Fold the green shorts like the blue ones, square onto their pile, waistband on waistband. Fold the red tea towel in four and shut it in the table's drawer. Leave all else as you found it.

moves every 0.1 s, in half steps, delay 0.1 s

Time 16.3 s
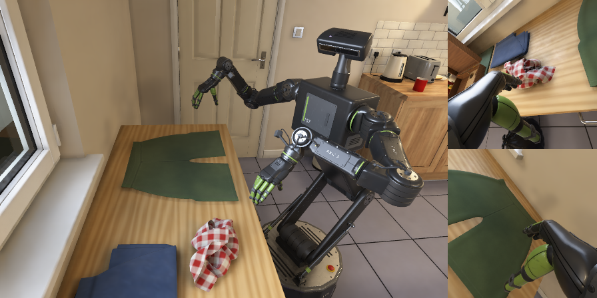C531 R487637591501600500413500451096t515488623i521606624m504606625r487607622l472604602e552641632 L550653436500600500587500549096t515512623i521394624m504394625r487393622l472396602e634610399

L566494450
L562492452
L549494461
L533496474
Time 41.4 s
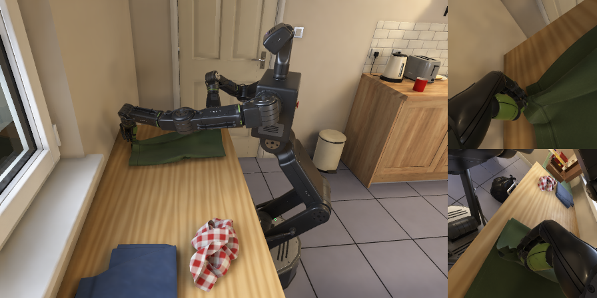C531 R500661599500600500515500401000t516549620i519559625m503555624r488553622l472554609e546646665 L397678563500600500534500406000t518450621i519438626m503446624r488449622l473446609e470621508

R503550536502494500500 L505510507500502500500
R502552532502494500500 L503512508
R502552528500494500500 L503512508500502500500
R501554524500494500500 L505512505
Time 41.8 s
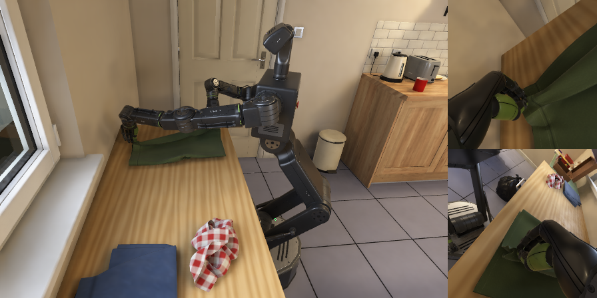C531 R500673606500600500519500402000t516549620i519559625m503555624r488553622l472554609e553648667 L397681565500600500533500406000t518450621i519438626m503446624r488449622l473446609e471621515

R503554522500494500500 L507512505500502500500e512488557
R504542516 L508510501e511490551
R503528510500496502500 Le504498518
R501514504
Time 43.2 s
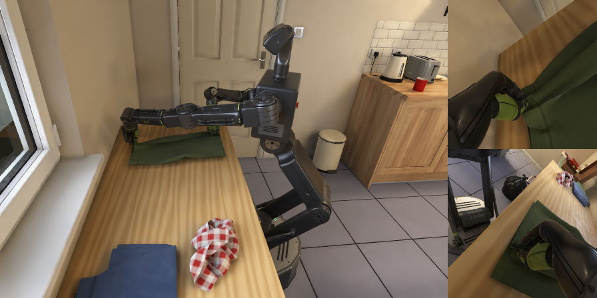C531 R500685612500600500524500403000t516549621i520560626m503555625r488553622l472554609e557650667 L398684567500600500534500406000t519451621i518438626m504446624r487446622l473445609e471622515

R501500506t499484504i500501500m501506501r500509500l500508500 L505496503500490500500t495520504i503500499m500491501r500492500l500493500
R501500508t498483504i500502500m501507501r500508500l501507500 L505496505500490500500t496518502i502497499m500493501l500494500
R501498506t499481502i500507500m500508500r500508500l500507500 L503494506500490500500t499508500i501495500m500495500r500495500l500495500
R501498504t499491500i500505500m500505500r500504500l500505500 L503496504502492500500t500504500i500495500m500496500r500495500l500495500
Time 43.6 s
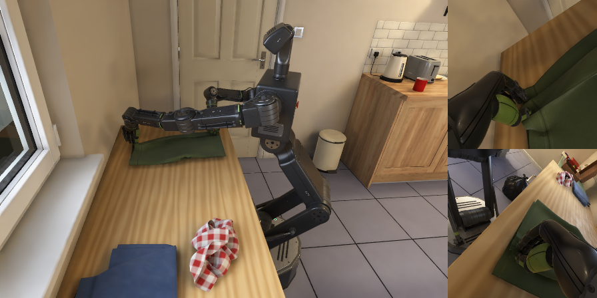C531 R500685613500600500524500403012t515534624i521561625m504561625r488561622l473563609e557649667 L398684568500600500541500409019t514472625i521439625m504437625r487437622l472436609e471623511

R501498504t500494500i500506500m500506500r500506500l500507500 L503494504502492500500t501502500i500495501m500496500r500495500l500495500
R501498504t500496500i500505500m500505500r500505500l500506500 L505496503500492500500t501504500i500494500m500495500r500494500l500494500
R501498506t500496500i500506500m500505500r500506500l500506500 L503494504500492502500t500504500i500495500m500496500l500495500
R499498506t500496500i500505500m500505500r500505500l500505500 L503494504500490502500t500504500i500495500m500496500r500496500l500495500
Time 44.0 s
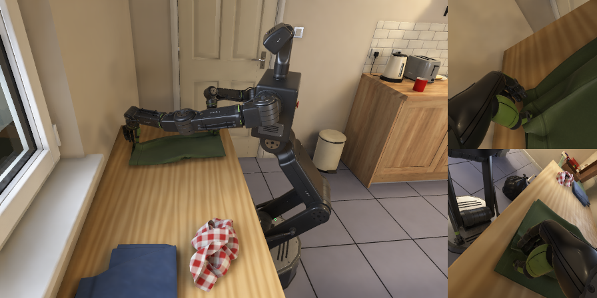C531 R500686615500600500524500403027t515525624i521568625m504568625r488568622l472571609e558649668 L398683569500600500547500412028t515475624i521432625m504431625r487431622l472429609e471623509

R499496506t500496500i500504500r500504500l500504500 L505496503500490500500t500503500m500497500r500497500
R499496506i500503500m500503500r500503500l500503500 L503496504500492500500t500503500i500497500m500497500r500497500l500497500
R501496508 L503496506500492500500
R501496508t500498500m500502500l500501500 L503496508500490500500t500502500i500498500m500498500r500498500
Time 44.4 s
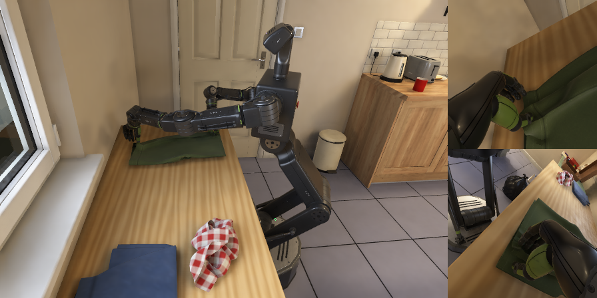C531 R500685616500600500524500403036t515521624i521573625m504573625r488573622l472575609e558649668 L398683571500600500553500415036t515478624i521427625m504427625r487427622l472425609e471623508

R499496510i500501500r500501500 L503494508500490500500l500499500
R499496510t500498500i500501500r500501500l500501500 L503494506500492500500t500502500i500499500l500499500
R499496508i500501500m500501500r500501500 L503496506500492500500m500499500
R501496508i500501500m500501500r500502500l500502500 L503496506500492500500t500502500i500499500m500499500r500499500l500498500
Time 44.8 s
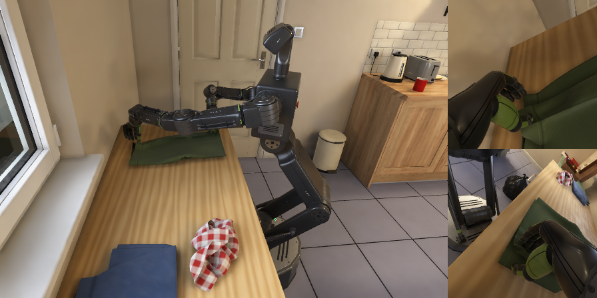C531 R499685619500600499524500403039t514520624i521574625m504574625r488575622l472576609e558648669 L398682572500600500558500419039t515480624i521426625m504426625r487425622l472424609e471623508

R501496510i500501500r500501500 L503496506500492500500
R499496510t501498500i500502500m500501500r500502500l500502500 L503496506500490500500t500502500i500498500m500499500r500498500
R499496508i500501500m500501500r500501500 L503496506500490502500
R499496508i500501500m500502500r500501500 L503496506502492502500m500498500l500499500
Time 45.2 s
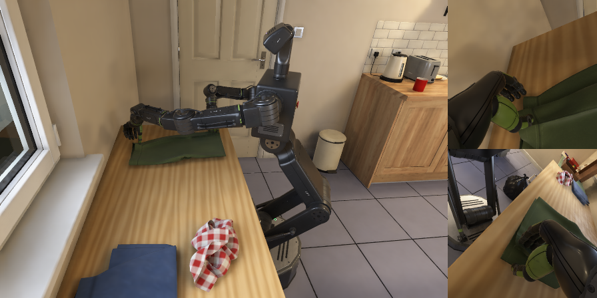C531 R499684621500600499524500403042t515518624i521576625m504575625r488576622l472578609e559647669 L398682574500600500564500423042t514482624i521425625m504425625r487424622l472422609e470622508

R499494510t500499500i500501500m500501500r500501500 L503496506500492500500
R499494510t500499500m500501500l500501500 L503494506500490500500t501501500i500499500r500499500l500499500
R499488508500502500500 L505488505500492500500
R499480508502506500500t500499500i500501500m500501500r500501500 L506480501500492500500t500501500m500499500l500499500
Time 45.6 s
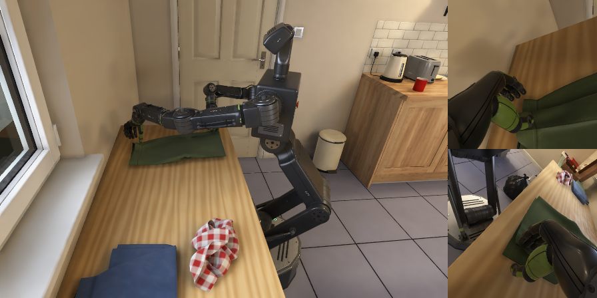C531 R499684624500600499524500403044t515517624i521577625m504577625r488577622l472579609e559646670 L398681576500600500569500428045t515483624i521423625m504423625r487423622l472421609e470621509

R499476508502508500500 L508476499500492500500t500501500
R501474508500506500500t500499500i500501500r500501500l500501500 L508476499500494500500t500501500i500499500r500499500
R501474508500506500500 L508476501500494500500
R499474508500508500500t500499500i500501500m500501500r500501500 L508474501500492500500t500501500l500499500
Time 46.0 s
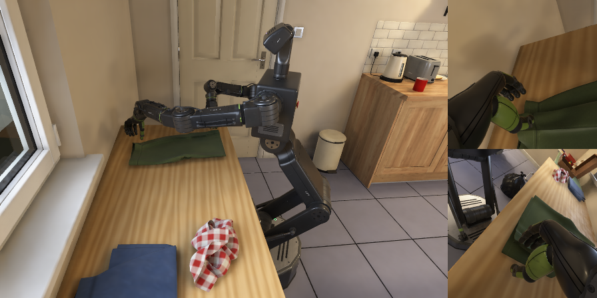C531 R498679626500600500519500402046t515516624i521577625m504578625r487578622l472580609e559644672 L399677577500600500573500432046t515484624i521423625m504422625r487422622l472420609e469618506

R499472508500508500500 L508474501500492500500e495480497
R499472508500508500500t500499500i500501500r500501500l501501500 L508474501500494500500t500501500i500499500m500499500r500499500
R499474508500506500500 L508474501500494500500l501499500
R499474508500506500500t500499500i500501500m500501500r500501500l500501500 L508476499500492500500t500501500
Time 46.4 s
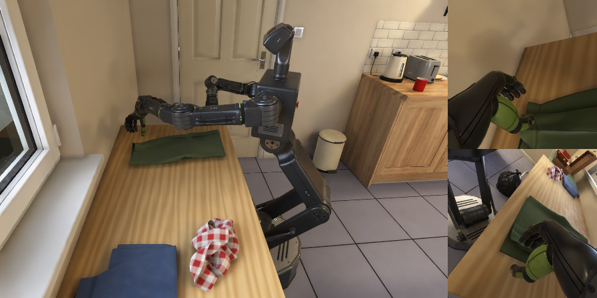C531 R498673628500600500513500401048t515516624i521578625m504578625r487579622l472581609e560642673 L400672577500600500577500436048t515484624i521422625m504422625r487421622l472419609e469614504

R499474508500508500500 L506474499500492500500
R499474508500508500500 L506474499500494500500
R499480506500506500500 L506480499500496500500
R499484504 L506486499500496500500
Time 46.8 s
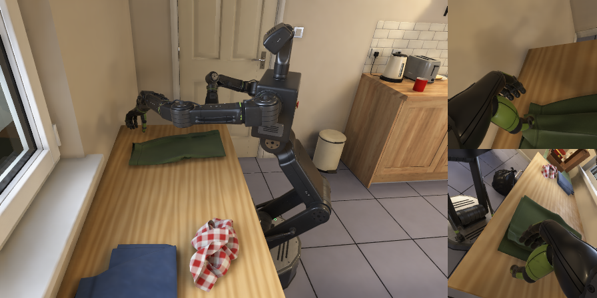C531 R497668631500600500507500400049t515515624i521579625m504579625r487580622l472581609e560640674 L401667578500600500580500440049t515485624i521421625m504421625r487421621l473419609e468612503

L504492499
hold
hold
hold
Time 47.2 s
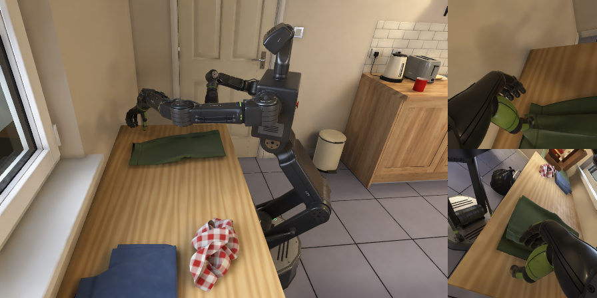C531 R497667631500600500507500400049t515515624i521579625m504579625r487580622l472581609e560639675 L402666578500600499581500441049t515485624i521421625m504421625r487421621l473419609e468611504

hold
hold
R501498496 L501498496
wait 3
R501498496 L503498495
R503498494 L505498493 B501499500
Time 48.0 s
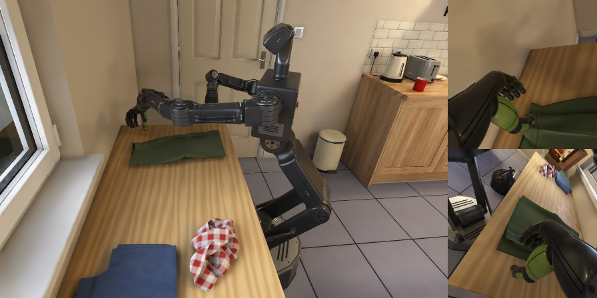C531 R497667631500600500507500400049t515515624i521579625m504579625r487580622l472581609e560639674 L402666578500600499581500441049t515485624i521421625m504421625r487421621l473419609e468611503

R507498489 L507498489 B503497500
R508498487 L508498487 B505495500
R508498485 L508498483 B506494500
R510498482 L512498482 B507493500
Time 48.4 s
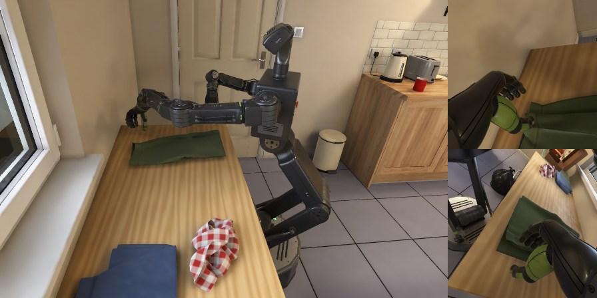C531 R497667630500600500507500400049t515515624i521579625m504579625r487580622l472581609e559640677 L402666577500600500581500441049t515485624i521421625m504421625r487421621l473419609e467611502

R513498478 L513498478 B509492500
R515498474 L515498474 B510491500
R515498474 L514498472 B510490500
R516498471 L516498471e504496467 B510489500
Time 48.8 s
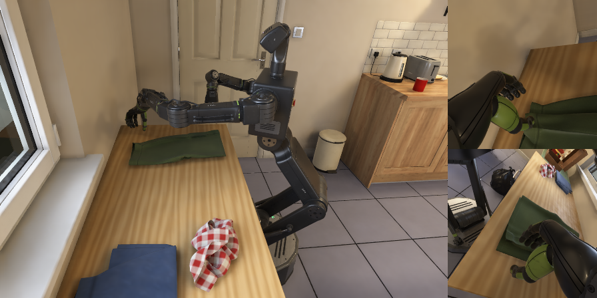C531 R497667630500600500507500400049t515515624i521579625m504579625r487580622l472581609e557641681 L402666577500600500581500441049t515485624i521421625m504421625r487421621l473419609e465611500

R518498471 L518498471e505492465 B511489500
R518498471 L518496471 B511489500
R516498471 L516498471 B511490500
R514498472 L514498472 B511490500
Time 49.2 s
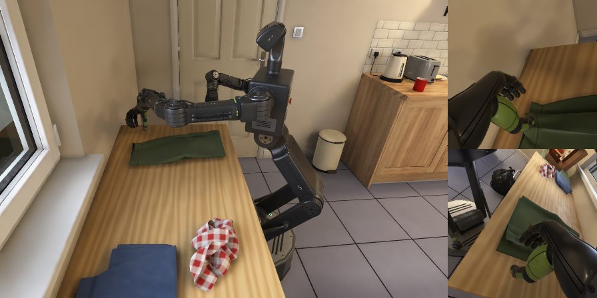C531 R497667630500600500507500400049t515515624i521579625m504579625r487580622l472581609e554642687 L402666577500600500581500441049t515485624i521421625m504421625r487421621l473419609e462610498

R514498472 L516498471 B510490500
R513498476 L515498476 B509491500
R515498478 L515496478 B508492500
R512498482 L512498482 B507493500
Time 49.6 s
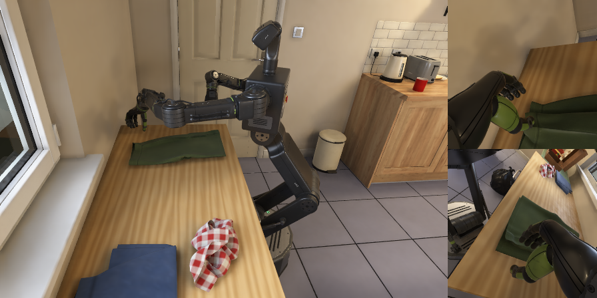C531 R497667630500600500507500400049t515515624i521579625m504579625r487580622l472581609e551643691 L402666577500600500581500441049t515485624i521421625m504421625r487421621l473419609e461610497

R510498484 L508498485 B506494500
R506498487 L506498487 B505496500
R505498491 L505498489 B503497500
hold
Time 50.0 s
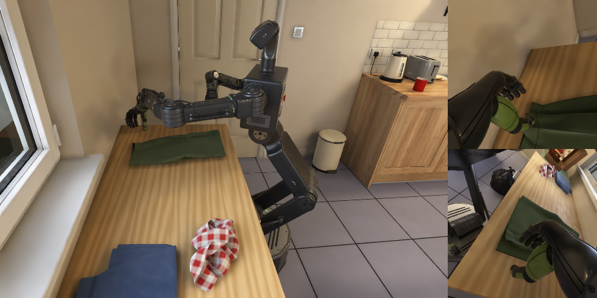C531 R497667630500600500507500400049t515515624i521579625m504579625r487580622l472581609e550643693 L402666577500600499581500441049t515485624i521421625m504421625r487421621l473419609e460610497

hold
R503502492t500501500i500499500m500499500r500499500l500499500 L503500494500506500500t500499500m500501500l500501500
R504508483500498500500i500499500m500499500r500497500l500497500 L501504490500512500500r500503500l500503500
R505512475500496500500t501510499i500495500m500497500 L500508484500518500500t501491499i499505499m500502499
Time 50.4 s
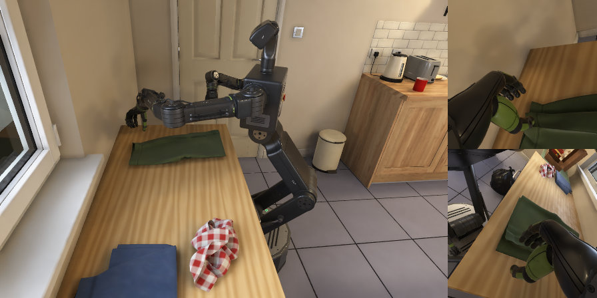C531 R497668629500600500507500400048t515515624i521579625m504579625r487579622l472581609e549644693 L402666576500600499579500439048t515485624i521421625m504422625r487421621l473419609e461610496

R504514473500494500500t500505500m500495500r500496500l500496500 L501510482500522500500t500495500i500505500m500505500r500504500l500503500
R506516469500494500500t500507500m500498500r500497500 L503510479502524500500t500492499i500504500m500503500r500503500l500503500
R508516469500494500500t501517497i500490499m500494499r500495500l500496500 L503510479502526500500t501482496i500509499m500506499r500505500l500505500
R508518469500494502500t500503500i500497500m500498500 L503512479500526502500t500499500i500501500m500501500
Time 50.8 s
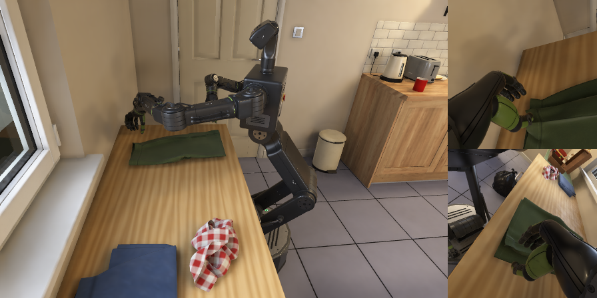C531 R498671623500600500511500401037t515523624i521574625m504575625r487575622l472576609e547648690 L402669572500600500567500426036t515477624i521426625m504426625r487425622l473423609e462613493

R508518469500496502500t501513497i500491499m500494499r500495500l500495500 L503510479500524502500t501490498i500507499m500504499r500504500l500505500
R508516469500496500500t499496501i500499500m500500501 L503512479500524500500t499506503i500501501m500503501l500503500
R506516471500494500500t500508498i500494499m500497499r500496500l501495500 L501510482500524500500t500495500i500504500m500502500r500504500l500504500
R506516471500494500500t499494502i500500501m500497501r500497500 L501510482500524500500t499504502i500501501m500503501
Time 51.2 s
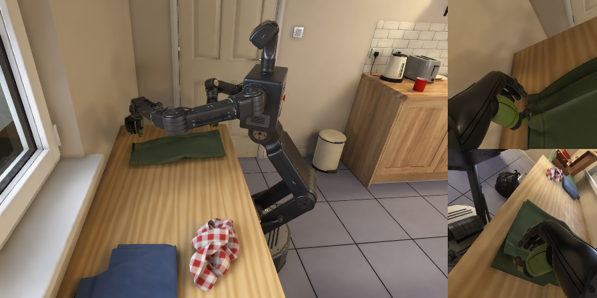C531 R499675616500600500515500401022t516532623i521566625m504571625r488570622l472571609e544651686 L402672568500600500552500415025t516471624i521432625m504430625r487430622l473429609e463615491

R508516471500496500500t500503500i500498500m500498500r500497500l500497500 L503510479500524500500t500495499i500503500m500502500r500504500l500503500
R507512475500496500500t501514496i500492498m500495499 L504508483500520500500t501485496i500509498m500505499
R506508483t500501500i500498500m500499500l500499500 L505506489500514500500t500497499i500502499m500501499
R503504494t501509497i500494498m500496499 L501500496500508500500t501492497i500506498m500503499
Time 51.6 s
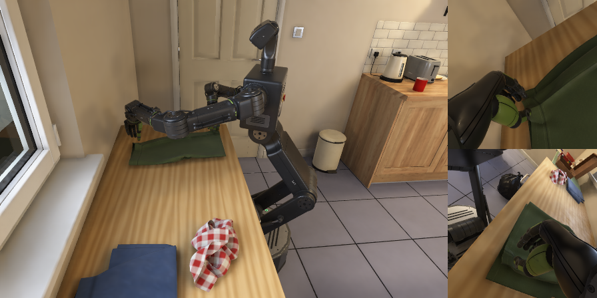C531 R500679610500600500519500402009t516539621i521561624m504567624r488566622l472568609e542654683 L402674564500600500537500407011t516462622i521438624m504434625r487434622l473432609e464618490

R502500498t499488504i500505502m500499501 L502498500t499511503i500496502m500501501
hold
Rt499489503
Ri500502500 Li500498500
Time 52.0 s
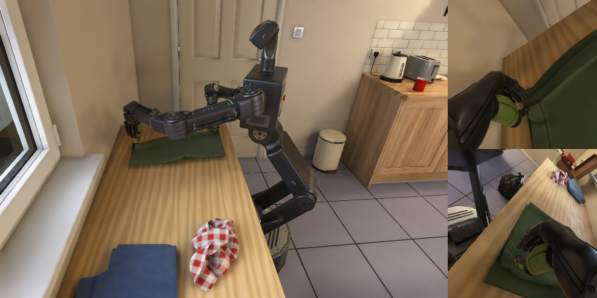C531 R500679610500600500519500402019t515531624i521564626m504565625r488566622l473568609e542654683 L402674564500600500535500406020t515470624i521436626m504435625r487434621l473432609e464618491

hold
R502498502
R503498504 L500498502
hold
